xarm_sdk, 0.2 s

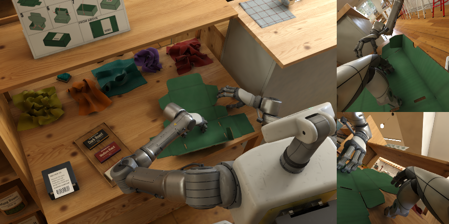R 659 -149 47, 45 59 -67, 41 53 74, 69, tips 12 8 134, 25 93 135, 6 94 135, -11 94 131. L 539 50 18, 1 -1 -100, -15 99 -2, 79, tips 11 -3 134, 25 -98 135, 6 -99 136, -11 -99 131. Base. Camera -277 500 1433, 55 -21 -81, -29 -95 5
right.set_servo_cartesian([659.5, -149.0, 46.9, 132.0, -0.3, 142.1])
right.set_gripper_position(569)
right.move_thumb(11.6, 8.0, 134.0)
right.move_index(25.2, 93.5, 135.2)
right.move_middle(6.3, 93.7, 135.4)
right.move_ring(-11.1, 94.1, 131.3)
left.set_servo_cartesian([538.6, 50.2, 18.1, -179.1, 0.7, -171.6])
left.set_gripper_position(647)
left.move_thumb(10.9, -3.3, 133.7)
left.move_index(24.7, -98.1, 135.2)
left.move_middle(6.5, -98.8, 135.6)
left.move_ring(-11.0, -99.0, 131.3)
base.move(0.0, 0.0, 0.0)

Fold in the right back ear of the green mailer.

right.set_servo_cartesian([656.8, -127.2, 48.9, 132.0, -0.3, 142.1])
right.set_gripper_position(568)
right.move_thumb(11.9, 7.6, 134.0)
right.move_index(25.2, 93.7, 135.2)
right.move_middle(6.3, 93.8, 135.5)
right.move_ring(-11.1, 94.3, 131.3)
left.set_servo_cartesian([536.9, 52.2, 9.4, -179.9, 0.1, -171.6])
left.set_gripper_position(527)
left.move_thumb(11.8, -8.1, 133.7)
left.move_middle(7.4, -94.9, 136.8)
left.move_ring(-10.9, -98.8, 131.2)
base.move(-0.1, 0.0, 0.0)
